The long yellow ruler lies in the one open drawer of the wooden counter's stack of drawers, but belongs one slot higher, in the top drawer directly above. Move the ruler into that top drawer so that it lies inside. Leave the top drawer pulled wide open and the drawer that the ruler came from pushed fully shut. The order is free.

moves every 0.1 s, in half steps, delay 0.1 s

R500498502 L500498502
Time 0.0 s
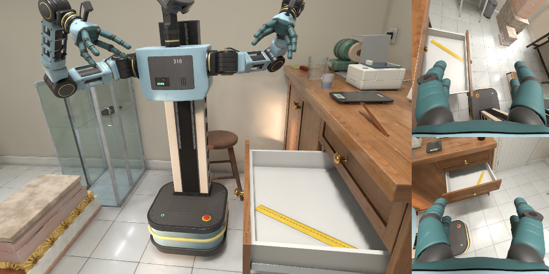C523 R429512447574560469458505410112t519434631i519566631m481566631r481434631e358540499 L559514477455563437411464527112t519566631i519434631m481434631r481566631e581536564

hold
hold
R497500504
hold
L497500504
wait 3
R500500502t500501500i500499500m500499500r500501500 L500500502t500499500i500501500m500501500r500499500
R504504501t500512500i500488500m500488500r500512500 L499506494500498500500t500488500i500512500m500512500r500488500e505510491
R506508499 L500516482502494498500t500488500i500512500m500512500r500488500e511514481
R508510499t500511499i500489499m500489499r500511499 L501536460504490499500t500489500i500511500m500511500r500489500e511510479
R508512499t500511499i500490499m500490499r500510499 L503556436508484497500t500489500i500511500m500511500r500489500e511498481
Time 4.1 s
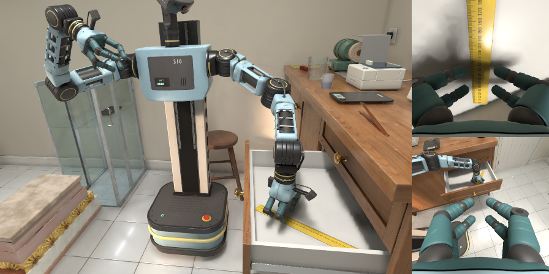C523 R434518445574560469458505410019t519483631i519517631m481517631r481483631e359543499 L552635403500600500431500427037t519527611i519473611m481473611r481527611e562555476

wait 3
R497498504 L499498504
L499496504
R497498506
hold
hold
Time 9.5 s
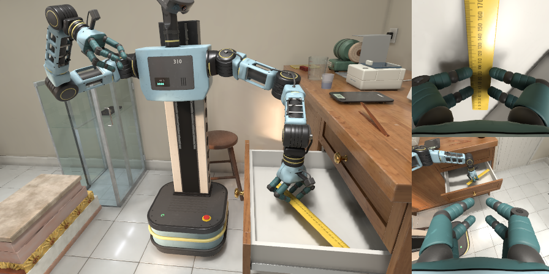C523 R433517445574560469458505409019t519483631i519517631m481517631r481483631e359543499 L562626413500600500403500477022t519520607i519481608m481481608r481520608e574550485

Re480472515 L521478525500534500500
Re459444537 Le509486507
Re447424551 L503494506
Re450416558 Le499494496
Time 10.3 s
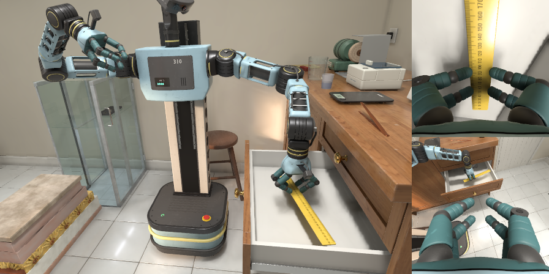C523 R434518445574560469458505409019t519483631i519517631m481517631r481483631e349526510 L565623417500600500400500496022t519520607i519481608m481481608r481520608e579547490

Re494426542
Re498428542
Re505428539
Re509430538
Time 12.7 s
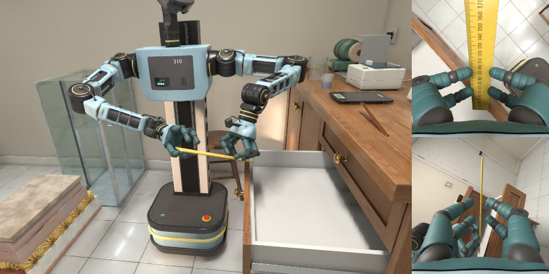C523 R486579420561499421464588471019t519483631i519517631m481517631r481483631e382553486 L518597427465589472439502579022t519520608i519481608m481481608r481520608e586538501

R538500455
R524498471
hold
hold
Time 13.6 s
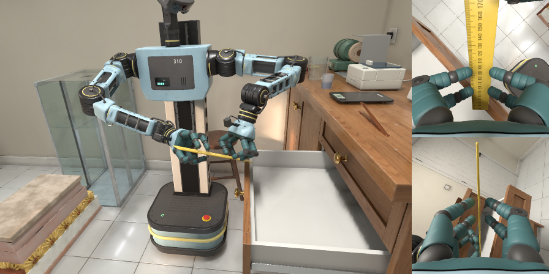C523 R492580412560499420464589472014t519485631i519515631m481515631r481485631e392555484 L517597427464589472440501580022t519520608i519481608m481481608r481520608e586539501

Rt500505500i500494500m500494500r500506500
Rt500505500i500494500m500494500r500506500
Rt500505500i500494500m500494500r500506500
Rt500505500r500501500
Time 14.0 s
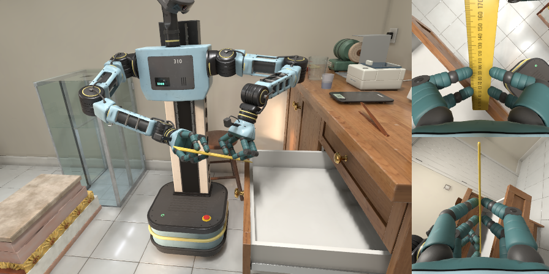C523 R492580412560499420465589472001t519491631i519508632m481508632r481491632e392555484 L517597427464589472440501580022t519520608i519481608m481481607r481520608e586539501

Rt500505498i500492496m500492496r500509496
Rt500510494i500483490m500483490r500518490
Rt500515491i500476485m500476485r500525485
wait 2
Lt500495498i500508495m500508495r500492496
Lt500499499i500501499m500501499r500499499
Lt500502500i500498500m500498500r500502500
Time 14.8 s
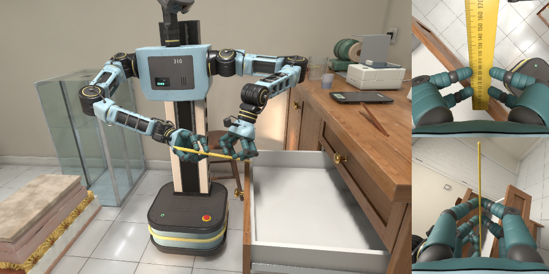C523 R492580412560499420465589472000t519493630i519506631m481506631r481493631e392555484 L517597427464589472440501580022t519520608i519481608m481481607r481520608e586539501

Lt500504500i500496500m500496500r500504500
Lt500506503i500493503m500493503r500506503
Lt500506504i500493504m500493504r500506504
Li500494504m500494504
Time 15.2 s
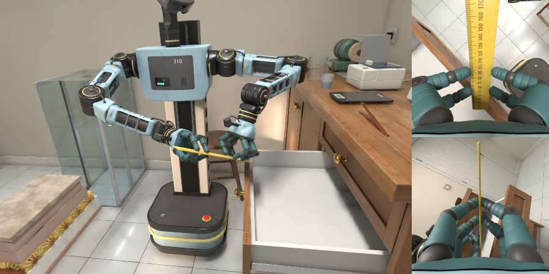C523 R492580412560499420464589472000t519493630i519506631m481506631r481493631e392555484 L517597427464589472440501580029t519524609i519478608m481478608r481523609e586539501

Lr500503502
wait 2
L501494504t500501500
L505484509
L510468515501502496500
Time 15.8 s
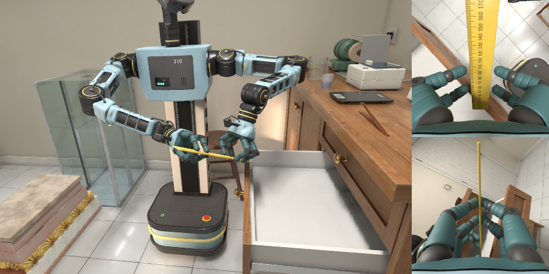C523 R492580412560499420464589472000t519493630i519506631m481506631r481493631e392555484 L517597427464589472440501580039t519528612i519472612m481472612r481528612e586539501

L516452530501506492500
R494496503 L516452547504512484500
R481490504504498503500 L509472568508522471500
R461482507509494505500 L496500586512532455500
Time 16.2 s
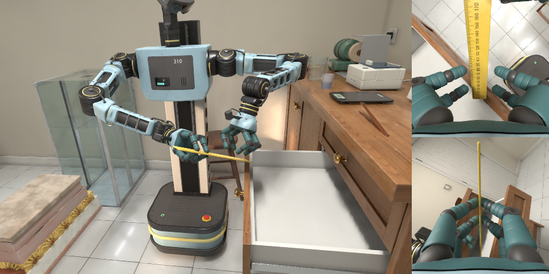C523 R492580412560499420464589472000t519493630i519506631m481506631r481493631e392555484 L520591431467590473442503581039t519528612i519472612m481472612r481528612e588536504

R430468509517488508500 L488524601516540444500
R399456513525482511500 L483540609517546436500
R369444515532476514500 L483550611519548432500
R350436518538474515500 L484560607520550430500e452552419
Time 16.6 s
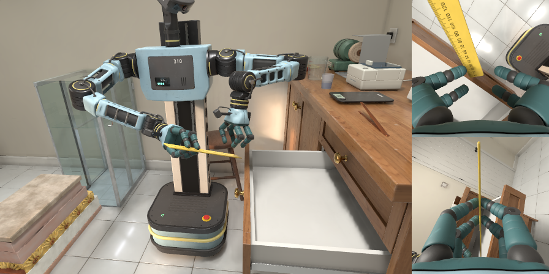C523 R484576413564507423462590477000t519493630i519506631m481506631r481493631e382548485 L519593446487598484460510591039t519528612i519472612m481472612r481528612e587537502

R338434520540472518500 L489574595518550428500
R334434522540472518500 L496594578518550430500
R332438522540472518500 L503620553517548432500
R330442519542472518500 L514630530516544438500
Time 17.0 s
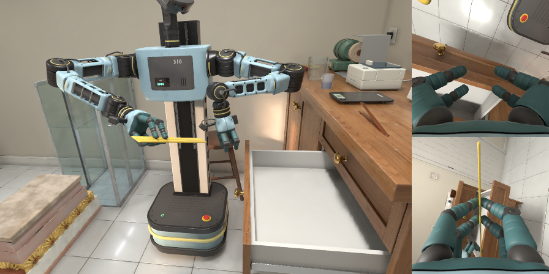C523 R460568416572528437456589489000t519493630i519506631m481506631r481493631e362527495 L519605461522597492490510599039t519528612i519472612m481472612r481528612e579546490

R330448519542474518500 L528622514513536447500
R328452519542474518500 L546594502509528461500
R326456521540474518500e476476543 L569558495505518475500
R330462521538474517500e485492524 L594528489500508484500
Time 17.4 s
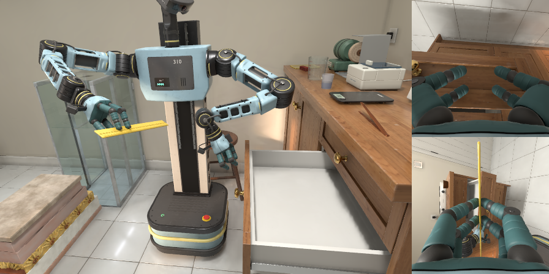C523 R433560420577547456449586501000t519493630i519506631m481506631r481493631e354513508 L523623464549587492513501599039t519528612i519472612m481472612r481528612e569557483

R342468519536476517500e493506505 L623510482500504488500
R365476516532480516500e503508492 L651504476498500488500
R401482513524486513500 L669502474498500488500m500499501
R436488510517490510500 L675502473498500486500r500501501
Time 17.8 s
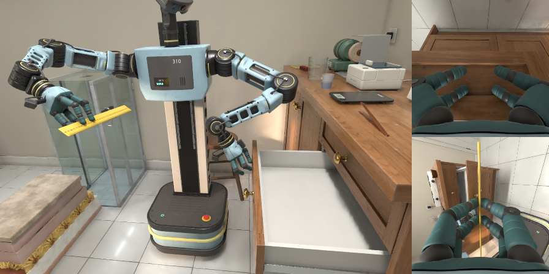C523 R410556423577558474442581509000t519493630i519506631m481506631r481493631e351513511 L536627462555583491517500599039t519528612i519472612m481473612r481528612e576553489

R465494505 L677500473496500485500
L677500473496500483500
L677500473496500483500
R500498502 L673500473498500486500m500498501
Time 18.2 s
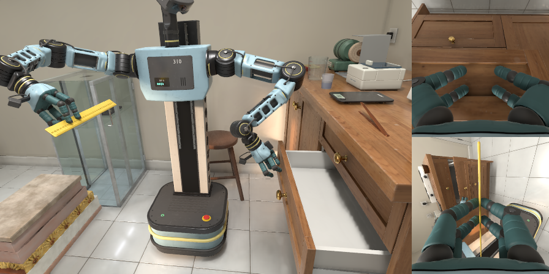C523 R399554424575564484437577513000t519493630i519506631m481506631r481493631e352513510 L567627457562578490517500599039t519528612i519472612m481473612r481527612e585544501

L663500476498500486500
L642498479498500488500r500502501
L611498485497500492500
L580498489497500494500m500498501
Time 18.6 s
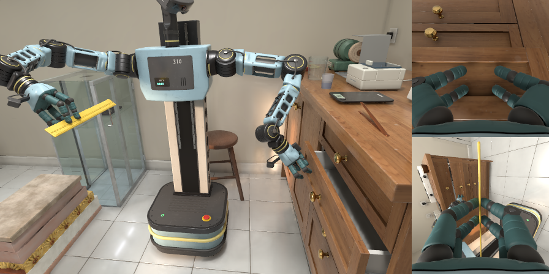C523 R399554424575564484437577513000t519493630i519506631m481506631r481493631e353513509 L592628453568572489517499599039t519528612i519472612m481472612r481528612e589539508

L553498493r500501501
L533498496m500499501
L516498498m500501500r500499500
Lr500499499
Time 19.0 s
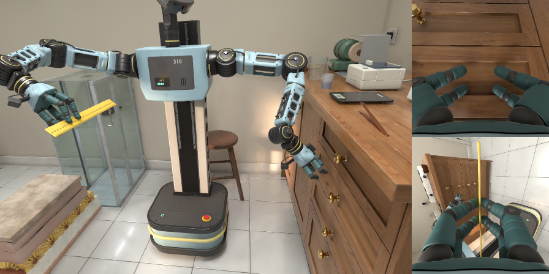C523 R400554424575564484437577513000t519493630i519506631m481506631r481493631e353513509 L603627451570570488517500599039t519528612i519472612m481471613r481529613e589538510

Lm500501499
hold
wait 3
R504498501
hold
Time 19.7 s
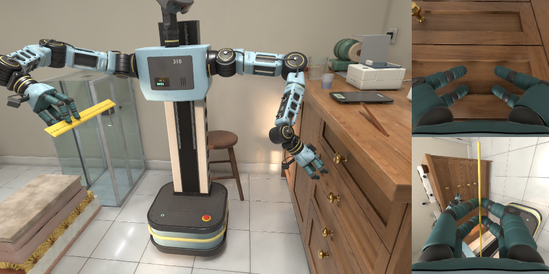C523 R399554424575564484437577513000t519493630i519506631m481506631r481493631e352513510 L604627451570570488517500599039t519528612i519472612m481472612r481528612e589538510

hold
hold
Lm500499501
Lr500501501
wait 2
R502500502 L496494497
Rt500513494 L485488490
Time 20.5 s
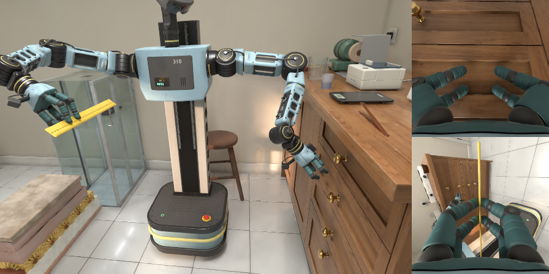C523 R400554424575564484437577513000t519493630i519506631m481506631r481493631e353513509 L604627451570570488517500599039t519528612i519472612m481472612r481528612e589538510

L459474476
L431460460
R500498502 L418436432
L424416407e478514440
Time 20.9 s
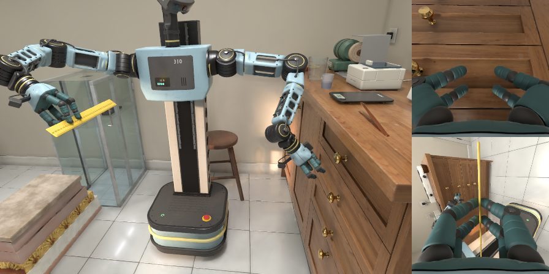C523 R400554424575564484437577513000t519493631i519506631m481506631r481493631e353513509 L597623447570570488517500599039t519528612i519472612m481472613r481529613e589539508

R500498502 L443402385
L461396374
L482402379
L499412391
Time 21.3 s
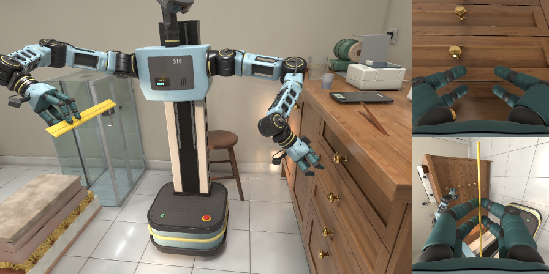C523 R400554424575564484437577513000t519493631i519506631m481506631r481493631e353513509 L588608429570571489517500599039t519528612i519472612m481472613r481529613e585541499

L523434418
R499498504 L546458446
L554478471
L552488485t500498498i500502498m500502498r500498498
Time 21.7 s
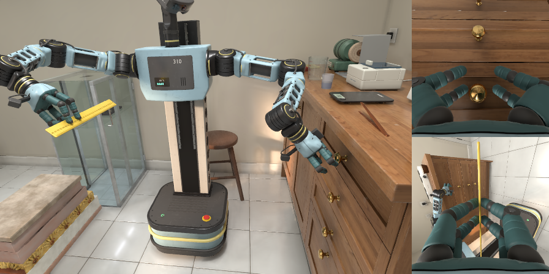C523 R400554424575564484437577513000t519493631i519506631m481506631r481493631e353513509 L592599415570571489516499599039t519528612i519472612m481472613r481529613e581541491

L537496493m500503497r500497497
L523500497t500497497i500503497
Lt500496499i500503499m500503498r500497498
L504502503t500496499i500504499m500504499r500496499
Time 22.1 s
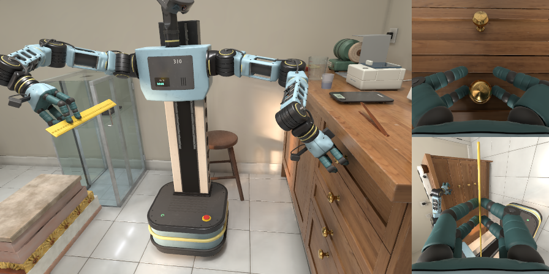C523 R400554424575564484437577513000t519493631i519506631m481506631r481493631e353513509 L598598414570571488517500599034t519525609i519475610m481474610r481526610e581541491

Lt500495500i500504499m500504499r500496499
L502500502t500495500i500505500m500504500r500496500
Lt500495500i500505500m500505500r500495500
Lt500495500i500505500m500505500r500495500
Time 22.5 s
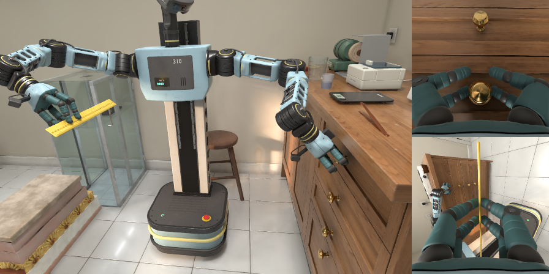C523 R400554424575564484437577513000t519493631i519506631m481506631r481493631e353513509 L598598414570570488517500599023t519519609i519480609m481478609r481522609e581541492

Lt500495500i500505500m500505500r500495500
Lt500495500i500505500m500505500r500495500
Lt500495500i500505500m500505500r500495500
Lt500495500i500505500m500505500r500495500
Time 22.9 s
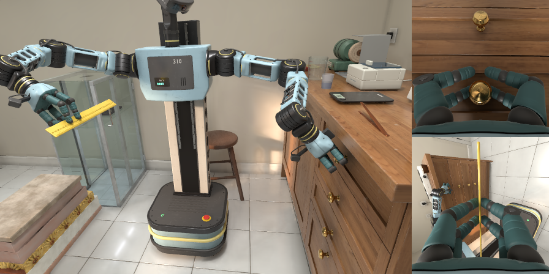C523 R400554424575564484437577513000t519493631i519506631m481506631r481493631e353513509 L598598414570570488517500599011t519513609i519485609m481484609r481516609e581541491

Lt500495500i500505500m500505500r500495500
Lt500495500i500505500m500505500r500495500
Lt500495500i500505500m500506499r500494499
L502500502t500497500i500505500m500506499r500494499
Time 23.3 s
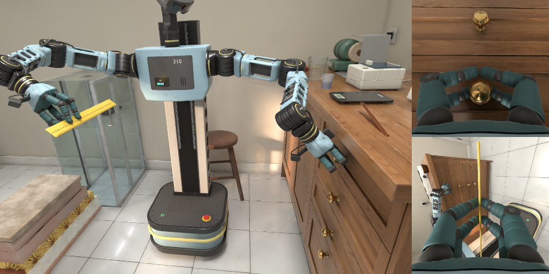C523 R400554424575564484437577513000t519493631i519506631m481506631r481493631e353513509 L598598414570570488517500599000t519506609i519491609m481486610r481514610e581541491

Li500504500m500506499r500494499
Lt500499498i500502498m500503497r500497497
Lt500498498i500502497m500504496r500496496
Lt500497498i500503497m500505496r500495496
hold
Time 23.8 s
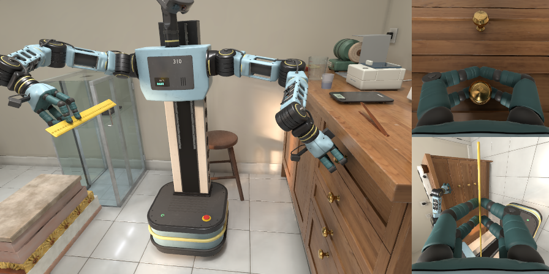C523 R400554424575564484437577513000t519493631i519506631m481506631r481493631e353513509 L598598414570570488517500599000t519505609i519493609m481487610r481513610e581541491

hold
L494500503t500499499i500502498
L481498506
L457498508r500496498
L427498514
L386498519500502502500m500505497
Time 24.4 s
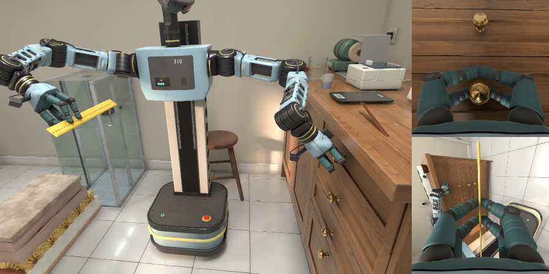C523 R401554424575565484437576513000t519493631i519506631m481506631r481493631e353513509 L596598414570571489516500599000t519505609i519492609m481486611r481513611e581541491

R494500503 L347498526497502504500e478508469
R492500503 L327496527493504507500t500499499e475508464
L327496527488504513500e471508462
L329496527485504518500i500502499
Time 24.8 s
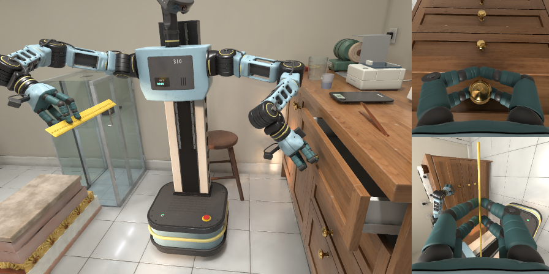C523 R400554424575564484437577513000t519493631i519506631m481506631r481493631e352513510 L574598418567573486518502598000t519505609i519492609m481487611r481513610e579542488

R502498502 L327496529485504522500
L325494529483504524500
L323494528483504524500i500501498
L323494528482506526500e446522450
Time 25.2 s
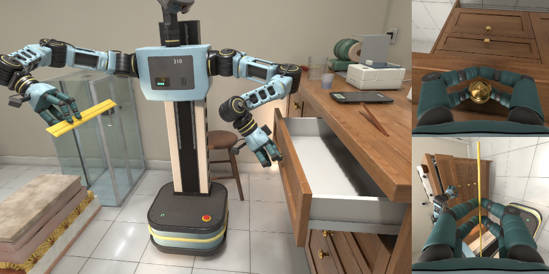C523 R400554424575564484437576513000t519493631i519506631m481506631r481493631e353513509 L548598421558578478519513597000t519505609i519492609m481487611r481512610e574544483

L323494528482506526500e439522447
L325494529480506528500t500500499e430526448
Rt500513493i500478487 L325494529480506526500i500502499e420526447
L325494529480506526500
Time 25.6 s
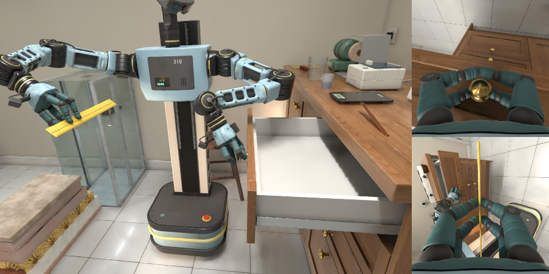C523 R400554424575564484437577513000t519493631i519506631m481506631r481493631e353513509 L521598425546583469519525595000t519505608i519492608m481487611r481512610e566547476

L327494529482506526500t500499500e406518449
L337494528482504526500e407508453
L355494525485504522500e413502460
L388496519488504516500
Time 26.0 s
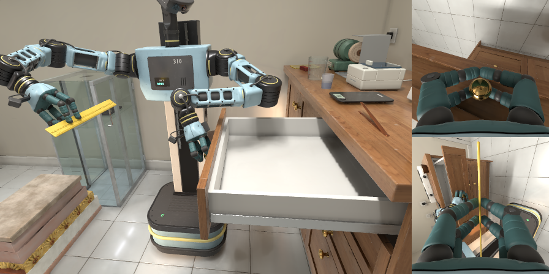C523 R400554424575564484437577513000t519493630i519506631m481506631r481493631e353513509 L494597429534585460517537591000t519505609i519492608m481488610r481512610e552551468

L423498514492504511500t500499499
L457498508495502507500
hold
hold
